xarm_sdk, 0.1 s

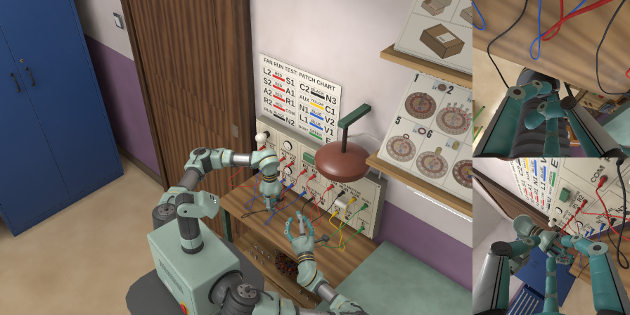R 486 25 239, 51 82 27, 14 23 -96, 40, tips 0 -28 146, 24 14 147, -24 14 147. L 507 202 146, -3 -12 -99, 88 -47 3, 19, tips 0 -28 102, 10 -2 143, -13 -5 146. Base. Camera -363 -879 1551, 43 65 -63, 80 -59 -7
right.set_servo_cartesian([485.7, 24.6, 238.7, -74.3, -0.1, -31.7])
right.set_gripper_position(240)
right.move_thumb(0.0, -28.5, 146.3)
right.move_index(23.9, 13.8, 146.6)
right.move_middle(-24.4, 14.1, 146.5)
left.set_servo_cartesian([507.1, 201.9, 146.3, 178.2, 6.7, 61.6])
left.set_gripper_position(111)
left.move_thumb(0.0, -28.3, 101.6)
left.move_index(10.0, -2.0, 143.4)
left.move_middle(-12.6, -4.7, 145.5)
base.move(0.0, 0.0, 0.0)

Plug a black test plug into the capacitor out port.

right.set_servo_cartesian([483.8, 79.1, 240.5, -74.6, 0.1, -31.7])
right.set_gripper_position(242)
right.move_index(23.8, 13.7, 146.6)
right.move_middle(-24.3, 14.0, 146.6)
left.set_servo_cartesian([511.1, 221.6, 173.0, 175.2, 10.6, 86.2])
left.set_gripper_position(19)
left.move_thumb(0.0, -28.3, 101.5)
left.move_index(1.3, -2.2, 139.9)
left.move_middle(-4.1, -2.9, 141.2)
